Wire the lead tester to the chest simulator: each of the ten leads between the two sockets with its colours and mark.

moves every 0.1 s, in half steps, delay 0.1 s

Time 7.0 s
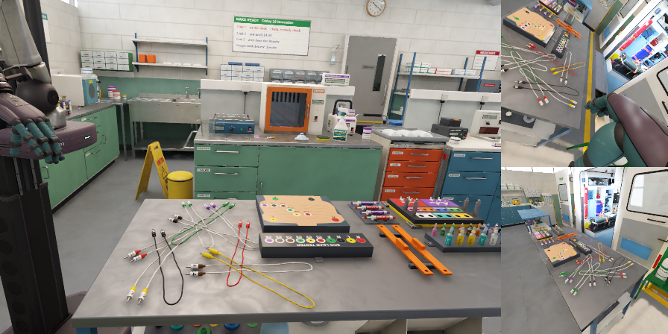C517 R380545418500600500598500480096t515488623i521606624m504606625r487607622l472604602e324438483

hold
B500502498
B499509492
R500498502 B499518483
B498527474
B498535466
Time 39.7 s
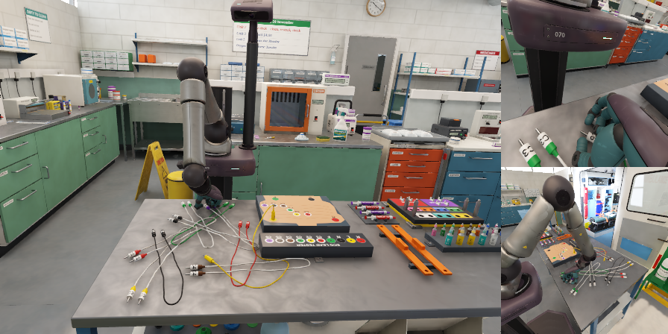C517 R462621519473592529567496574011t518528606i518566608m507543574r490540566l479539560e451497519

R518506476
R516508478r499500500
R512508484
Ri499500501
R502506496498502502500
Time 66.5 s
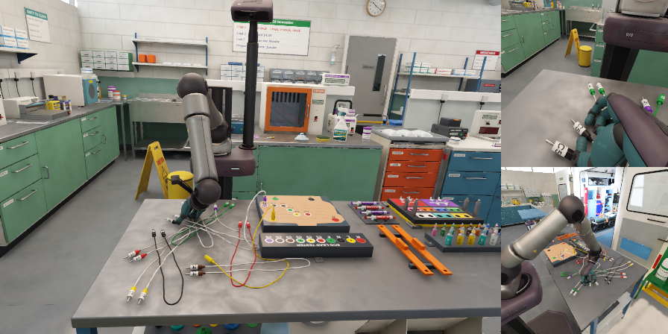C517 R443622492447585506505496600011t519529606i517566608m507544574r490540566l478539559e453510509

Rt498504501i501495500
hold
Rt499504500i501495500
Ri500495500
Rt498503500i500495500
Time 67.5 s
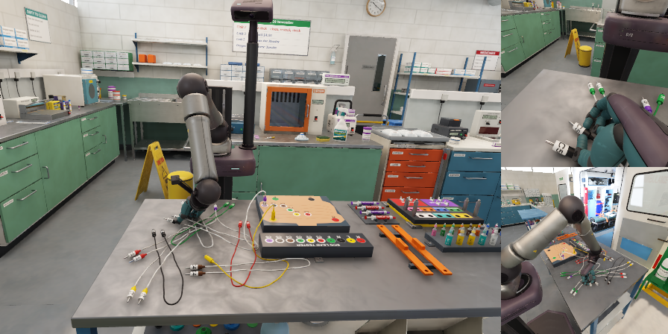C517 R443622492447585506505496600003t519532606i518557608m507544573r490540565l478539559e453510509

R498502504500500500500m500500497r500500497
Ri501491496m500500497r500500497l501500498
Rm500500497l501500498
Rt500509496m500500497r500500497l500500498
Rt500509496i502491495m500500497l500500498
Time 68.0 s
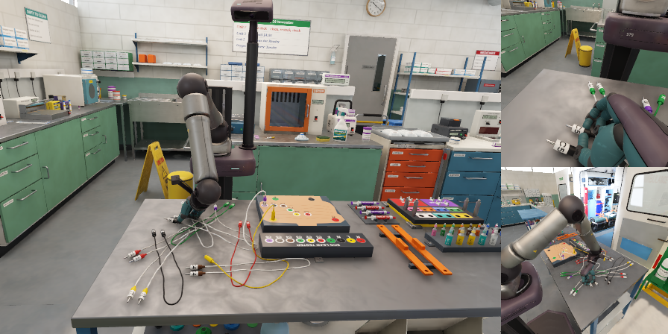C517 R443622492447585505505496600000t519535605i519555608m507544568r490540561l479540555e453510509

hold
Rm500500497r500501497l500501498
hold
hold
Rm500501498r499501499l500501499
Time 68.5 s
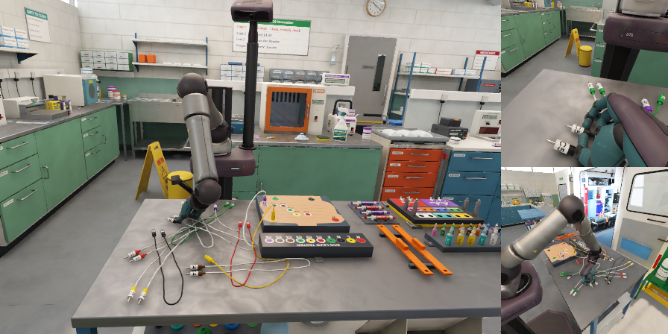C517 R443622492447585506505496600000t519535605i519556608m507544564r490541557l479541552e453510509

hold
hold
Rr500502499
hold
Rt500510496i501490494
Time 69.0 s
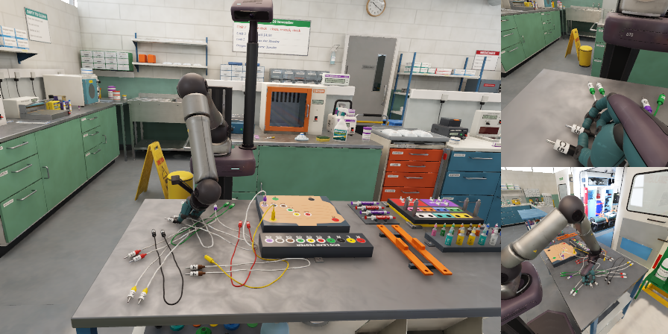C517 R444622492447585505505496600001t519535605i519556608m507545562r490542556l478542551e453510509

R496498502t500515493i502486491m500500501
R496490502t501515492i503485490
R498470502500502500500
R502446504498504500500t501513494i502487492m500500499
R512420506488518498500t501508496i501491495l500501499
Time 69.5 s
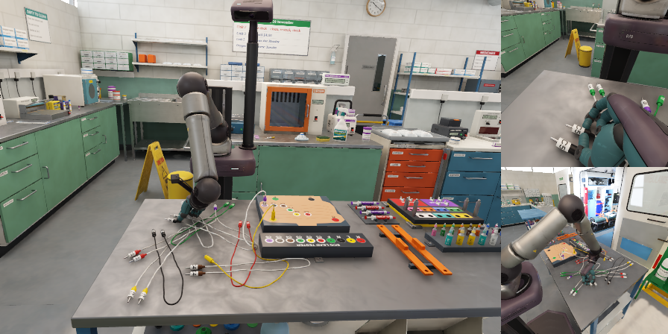C517 R443620492447585506505496600000t518535606i519555608m507545563r490543556l478542551e453509510

R524400508476536498500t501507497i501492496
R534394508466552500500
R544402509460560503500t501508496i502491495
R550418509460564507500t501510495i501490494
R556430511460566509500t502512494i502488492
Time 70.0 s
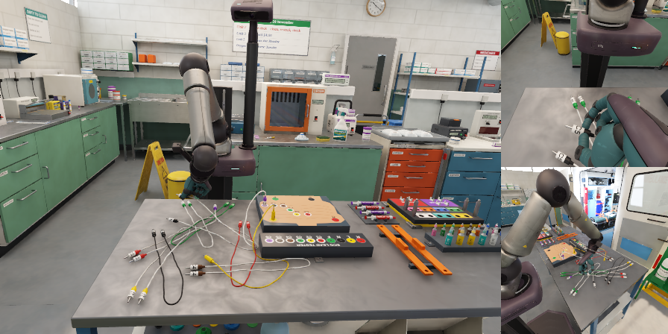C517 R449600493449586504532515594000t517535606i519556609m507545562r490543556l478542550e452492525

R558442511462566510500t502513493i503487492m500500501
R562450511464566512500t502515492i503486490
R568458511466568512500t502512494i503488492
R572464511466570512500t501507497i502492496m500500499
R576472513468572510500m500500499
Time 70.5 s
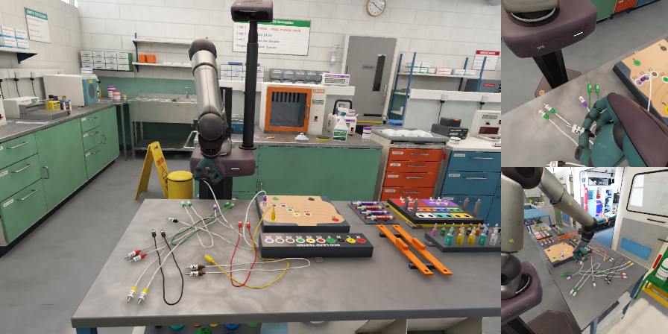C517 R463587496444583506570543558000t517535606i519555608m507545563r490543556l478542550e457480542

R578476513470572506500
R580482513468570502500
R582486515466568498500i500492495
R582490517462566494500m500500501
R578492517458562491500t502509495i501490494
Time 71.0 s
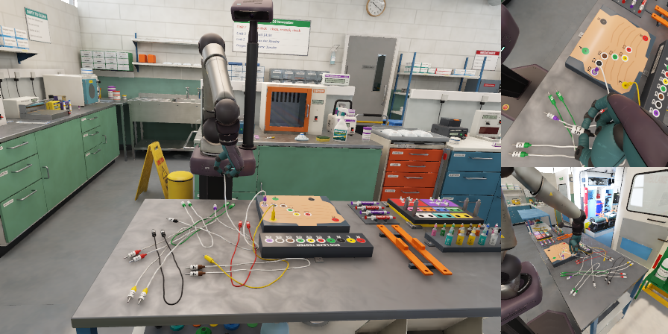C517 R481582499447583516584554501000t517535606i520555609m507545562r490543556l478542550e463474556

R572496517456554493500t502511494i502489493
R562500515456546495500t502513493i503488492
R552502513462536498500t501510495i501490493
R540502511466530498500t501507496i498492495
R534502512472524500500
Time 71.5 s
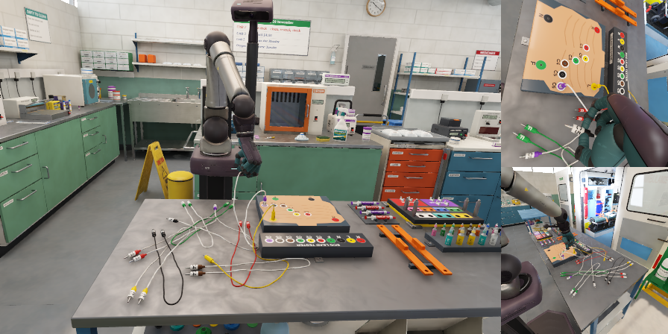C517 R498581502456590507576541449000t517535606i520555608m507545563r490543556l478542550e466470575

R528502510476520500500
R526504508478516502500i501493496
R522504508480516504500
R522504508480516504500
R522504508482514504500
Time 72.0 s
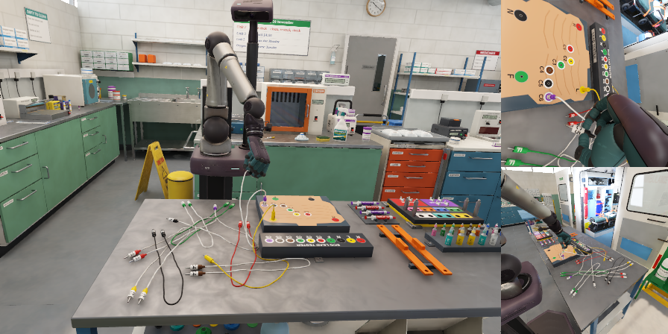C517 R504582504455589497568532434000t517535606i519555608m507545563r490543556l478542550e466470577

R522504508480514504500
R524506508480516506500
R526508508478516508500
R528510508478518508500
R532512508476520510500
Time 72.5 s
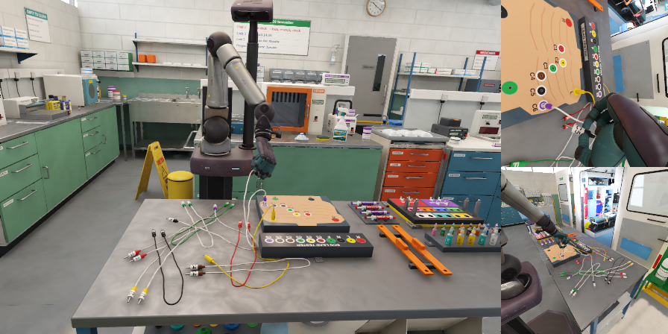C517 R510583505451586489558524422000t517535606i519555608m507545563r490543556l478542550e469470574

R538516510472524514500
R546524509468528518500
R552534511464530520500t502508497
R548544509466530520500t502510496i502491495
R540554509470528520500t502510495i502490494
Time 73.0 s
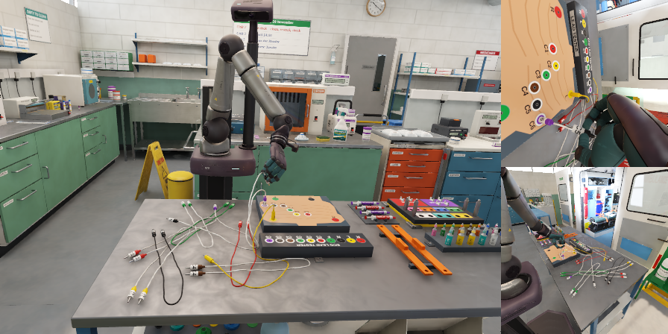C517 R519588506439577482540510409000t517535606i519555608m507545563r490543556l478542550e483475559

R526556506478522516500t501507497i501493496
R514554506486514510500
R504536504
R500518502498502502500
hold
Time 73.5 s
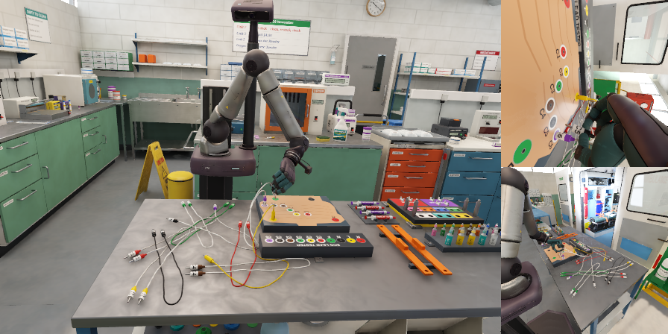C517 R525599508428567480525499403000t518535606i519555608m507545563r490543556l478542550e505487548

hold
hold
R500504502500500508500
R502508502498500516500
R504512502498500524500
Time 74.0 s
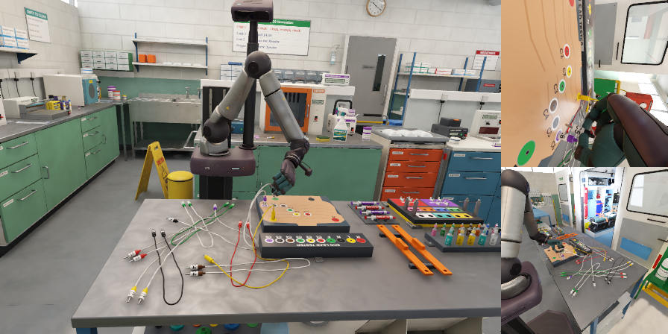C517 R525600508426564481525500403000t518535606i519555608m507545563r490543556l478542550e506488547

R502512500498500528500
R502510500498500526500
R502510502498500522500
R500510502498500514500
R498510502
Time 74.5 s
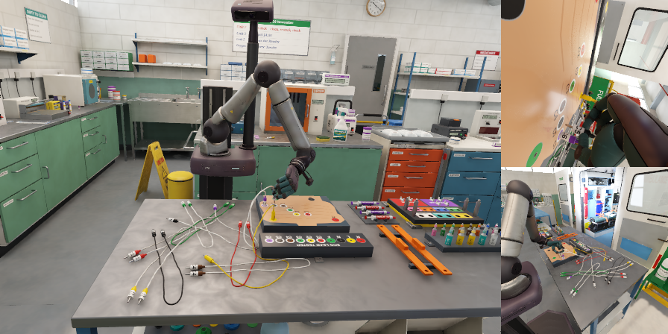C517 R525602507415549480525503403000t518535606i519555608m507545563r490543556l478542550e515496545

R496510500
R498508502
R498508502
R498506502
hold
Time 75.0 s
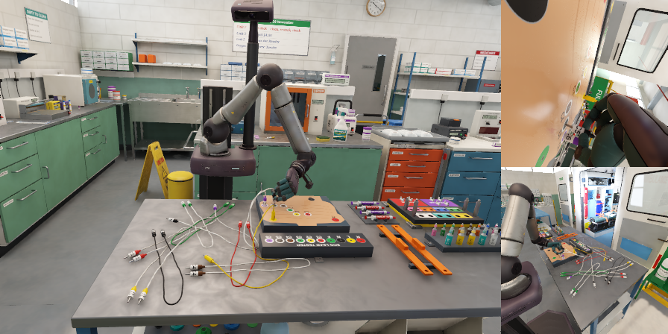C517 R525604507414548479525503403000t518535606i519555608m507545563r490543556l478542550e518498544

R498502502
hold
hold
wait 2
R500500502t501511495i502489494l501499501
R504502504t501512494i502488493
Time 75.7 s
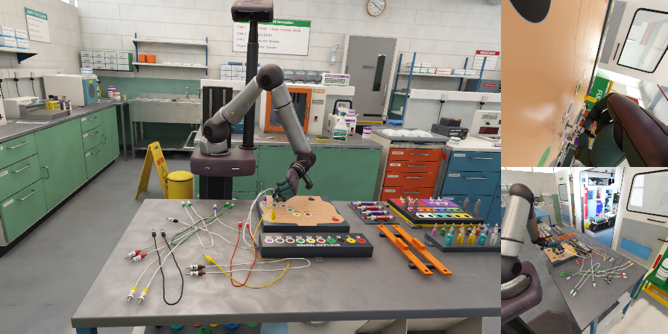C517 R525604507415548479525503403000t518535606i519555609m507545563r490543556l478542550e518499544

R502504504
R500506504t501513493i502486491
R498508506t502515492i500482487
R500510506t503517490i500480484
R498512506502500496500t505519488i504479483
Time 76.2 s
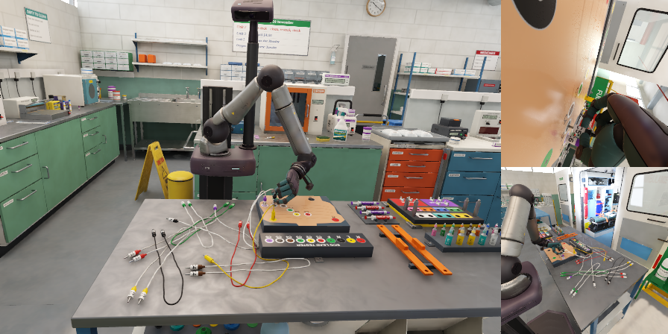C517 R526605507414548479525502403000t516536606i520556610m507545563r490543556l478542551e519499544

R498514506502500492500t505521486i505477481
R496514506502500488500t506523484i506476479
R498516506502500488500i506476480
R498520506
R498520504t505523485
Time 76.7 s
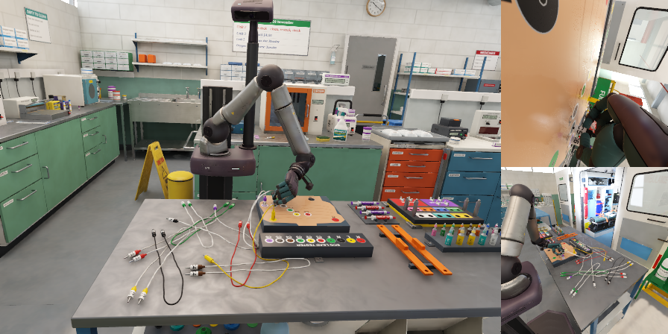C517 R526608508417553480525502403000t516536606i518556609m507545563r490543556l478542551e519499544

hold
hold
hold
R498506502t505520488i505478484m500500499l500500499
R498498500504498500500t505516491i504482487r500500499l500501499
R498494498t504511494i503486491
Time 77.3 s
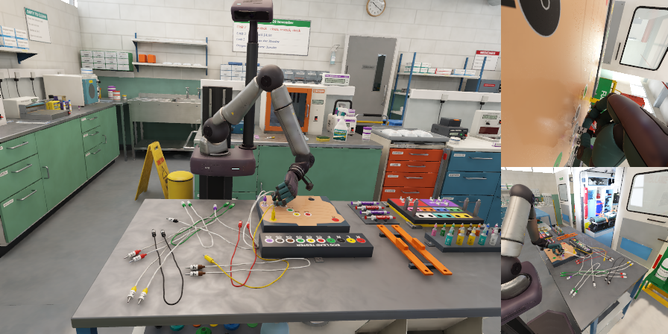C517 R526608508418554480525501403000t515536606i518556610m507545562r490543556l478542551e519499544

R498490500t503508496i502489493
Rt502507497i502491495
Rt501505498i501493496
R498494502
Rt500505498i501494496r500500501l500499501
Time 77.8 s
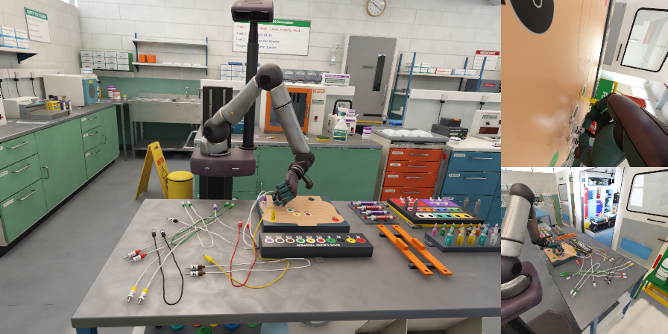C517 R526608507418554480525503403000t517535606i518556609m507545562r490543555l478542550e518498544

Rt500504498m500500501
Rt500503498i501496497
R500494502t500501499i500499499l500501500
R504490502t500499500i500501500m500500499r500500499l500501499
R516472506t500497500i500503500m500500499e490492500
R526454508502500498500t499495500i499505500
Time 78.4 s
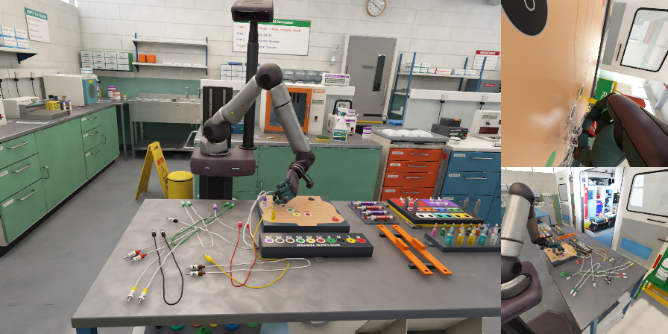C517 R527605508418554480525503403002t518533607i518557609m507545562r490543555l477543550e517497544

R522434510514494486500t500493500i499510499m500499505r500499502l500500501
R510424508528488474500t500496500i499508499m500499508r500498506l502497504
R488426506542482461500t500499500m500499509r500498505l502496506
R470440504549482457500i500501500m499500506r500498507l501498504
R458460505551482457500m499500504l500500502
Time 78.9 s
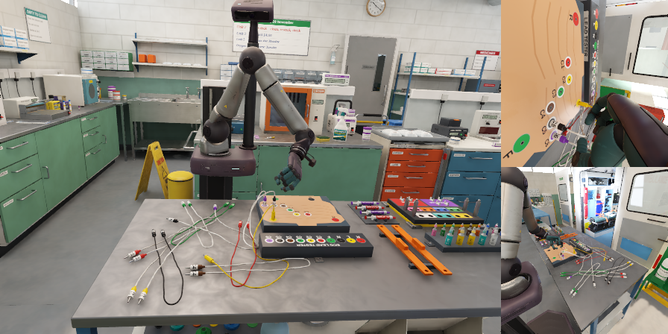C517 R529593509429569486534516407012t517528607i517566608m507543570r490541560l479539555e501485548

R456474505550486461500i500499500m500500503r500499505l500500502
R458484503546488467500m500500502r500500502
R462488502542490473500r500500502l500500502
R464492500538492478500l500500502
R466494500536492480500
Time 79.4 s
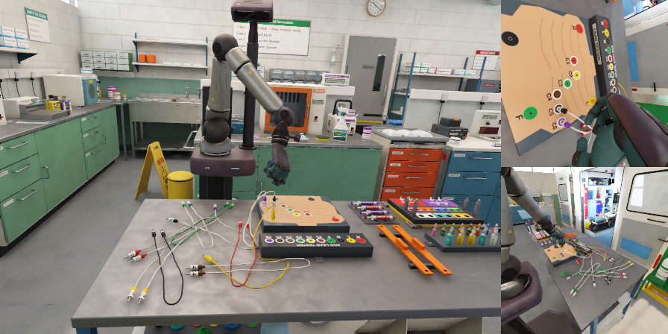C517 R521588510449586509549538422011t517528607i517566608m506543574r490540566l478539558e475474559

R466496500536492482500l500500502
R464498502536492484500
R460500503538490484500
R454502503540488482500
R448504505540484480500
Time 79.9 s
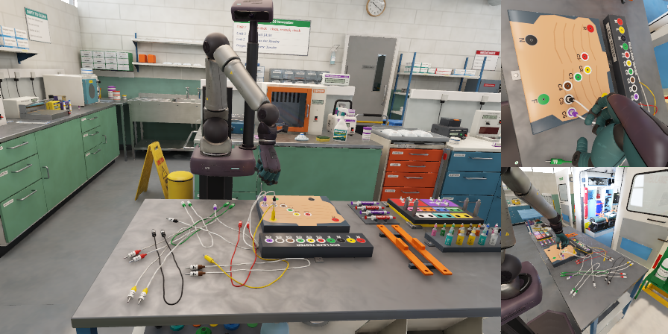C517 R514588511459586531560551438011t517528606i517566608m506543574r490540566l478539560e467473558

R442506507540480478500
R438510509534474474500
R436514509528470470500e429524457
R438518509520468466500
R440524509516464462500
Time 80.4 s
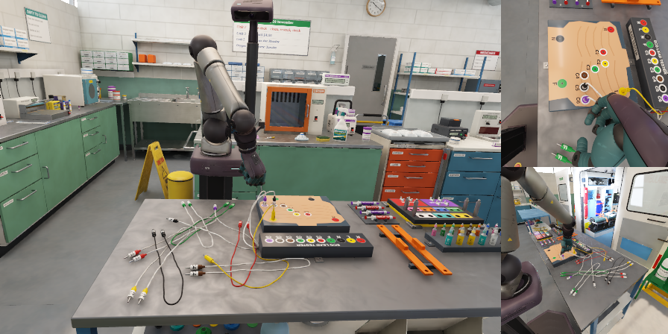C517 R501590512468582548578551465011t517528606i517566608m506543574r490540566l478539560e455476550

R444532511511462456500
R446542511509460450500
R450550509509460446500
R454558507511460446500
R462566504511462452500
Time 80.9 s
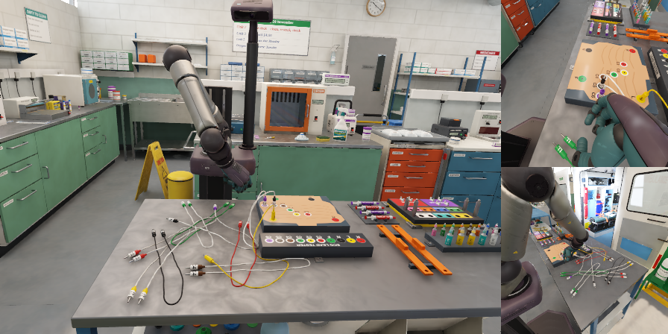C517 R490599513484586549598520495011t517528606i517566608m506543574r490540566l478539560e434487539

R470568504509468460500
R480562504508478474500
R488550504
R494532504502496496500
R498514502
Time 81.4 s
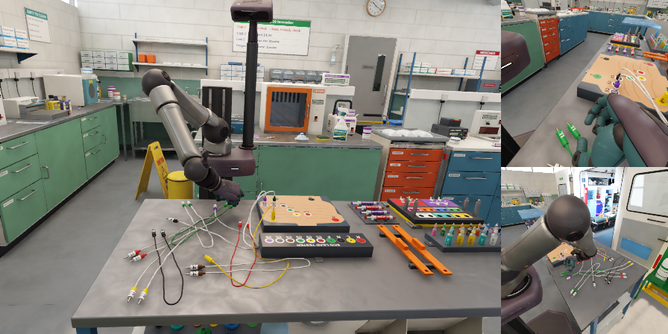C517 R485613514495585553599497514011t517528606i517566608m506543574r490540566l478539560e418509525

hold
hold
hold
R506508514500496500500
R512520526498494500500
R516534534498490500500
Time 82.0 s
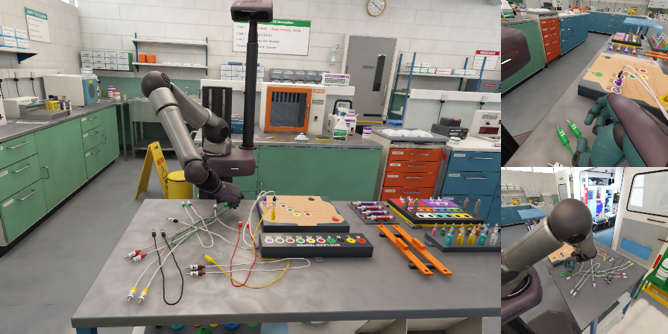C517 R486615516494585553599496516011t517528606i517566608m506543574r490540566l478539560e419511524

R514540530498488500500
R510538520500490498500
R506530512500492500500
R502518504
hold
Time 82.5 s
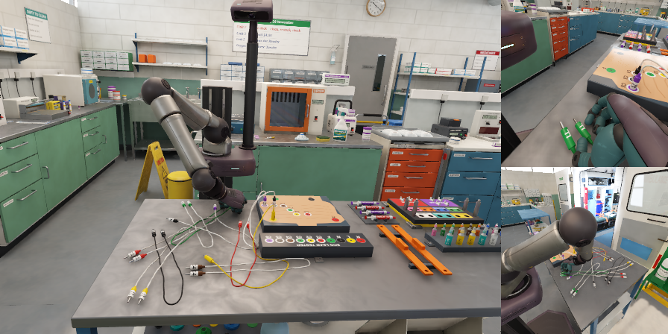C517 R489622520491585552597497523011t518528606i517566608m506543574r490540566l478539560e420515519

hold
R498504504
hold
hold
Rt498500501
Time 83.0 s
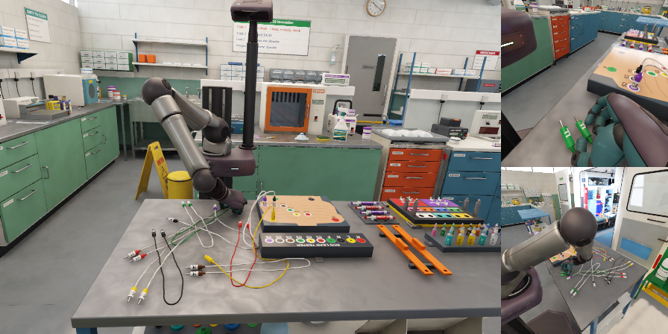C517 R489622520490585552597497523011t518528606i517566608m506543574r490540566l478539560e421515519

Rt499505501i501495500
hold
Ri501495500
Ri500495500
Rt498502500i500495500
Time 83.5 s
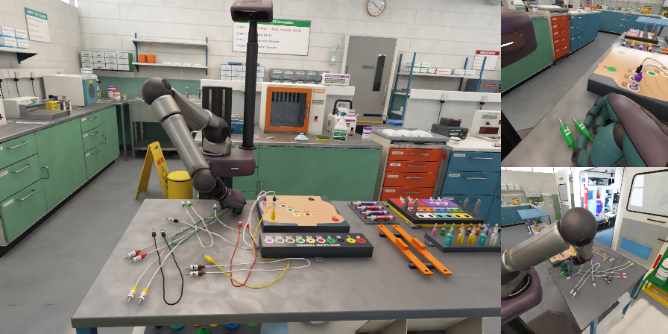C517 R488622519490585552597497523005t519532606i518561608m506543574r490540566l478539560e421515519

Rt498500500i500499500
Rt499502499i501496498m500500499r500500499l501500499
Rt499507497i501492496m500500497r500500497l501500497
Rt500510496i502490495
Rm500500497r500500497l501500497
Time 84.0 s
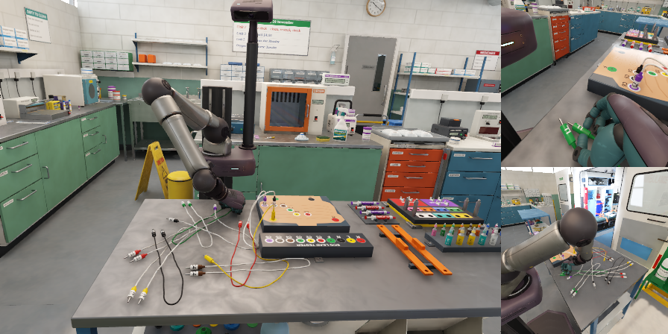C517 R488622520490585552597497523001t519534605i519556607m506543572r490540565l479539558e421515519

Ri502492496m500500497r500500497l501500497
Rt500508497m500500497r500500497
Rt500508497i501491495m500500497r500500497l500500498
Rt500509497m500500497r500500497l500500498
hold
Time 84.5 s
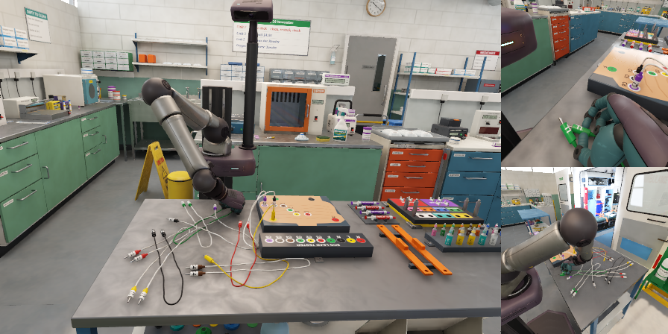C517 R488622520490585552597497523000t519535605i520556608m506543567r491540560l479539554e420515519

Rm500500497r500501498l500501498
hold
hold
Ri501490495m500501498r499501499l500501499
hold
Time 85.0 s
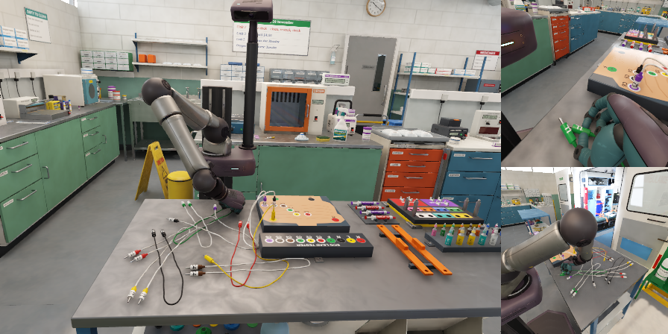C517 R488622520490585552597497523000t519535605i520556608m506543564r491540558l479540552e420515519

hold
Rm500501500r500501499l500501499
hold
hold
Rr500501499
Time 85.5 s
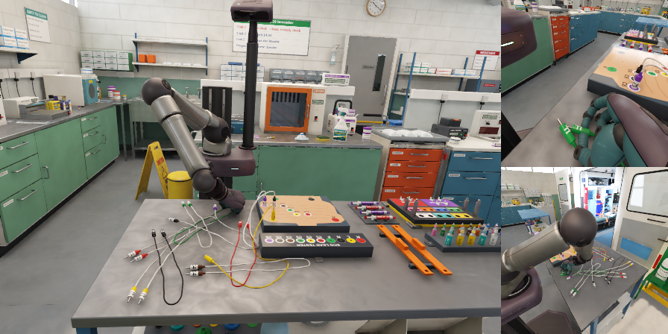C517 R489622520490585552597497523001t519535606i521556609m506545563r490542556l478542551e420515519

hold
hold
hold
hold
hold
hold
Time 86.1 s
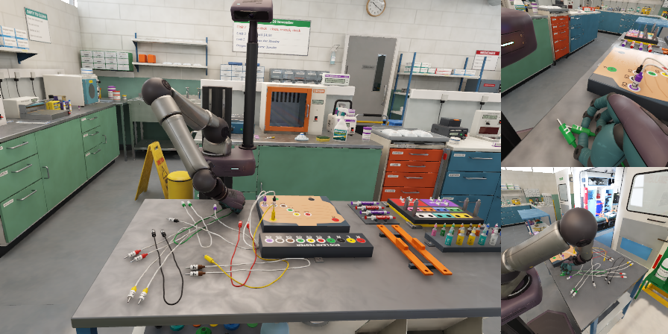C517 R489622520490585552597497523001t519535606i521556609m506545563r490542556l478542551e420515519

hold
hold
hold
hold
hold
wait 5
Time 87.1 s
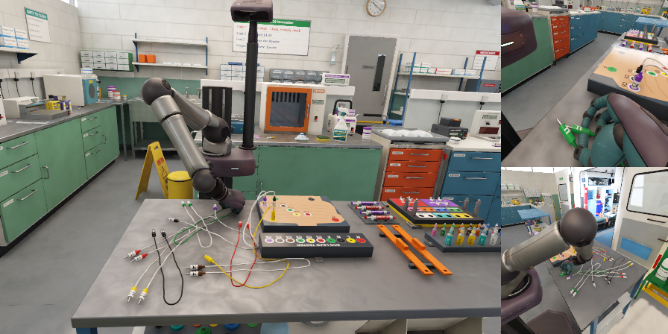C517 R489622520490585552597497523001t519535606i521556609m506545563r490542556l478542551e420515519

hold
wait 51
R498494502
R498484502t500514493i500486491
R500464502500502500500t501515492i500485490
R502444502496504502500t501512495i500488493
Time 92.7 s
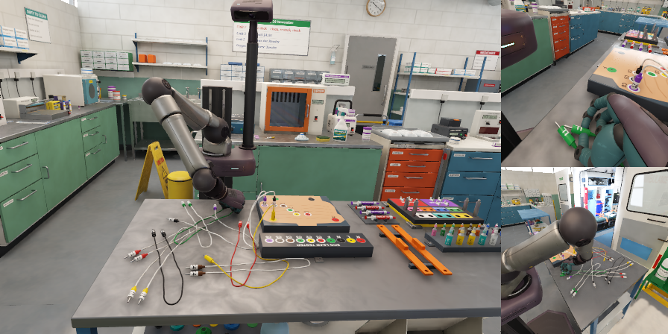C517 R488621520490585552597497523000t517535606i521556609m506545563r490542556l478542551e420515520

R508430504484514514500t501507497i500492496r499501500
R512426506472526528500
R518432508462534538500
R522440510461536544500
R526448508461536548500i502492495
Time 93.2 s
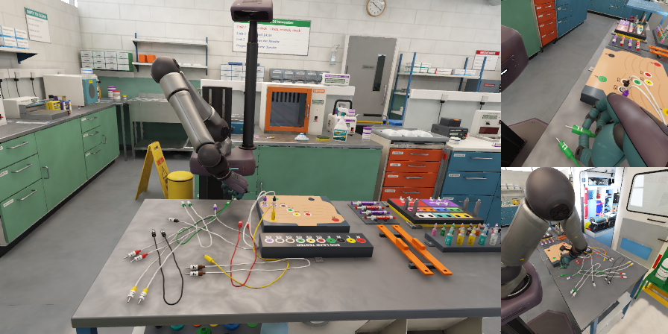C517 R490607520484590541599513510000t517535606i519555609m506545563r489543556l478542551e427494534

R530454508463534548500
R534462506467532544500t502508496i502491495
R534468506472528538500i501492495
R532476504476524532500t501507496
R530480504478522528500
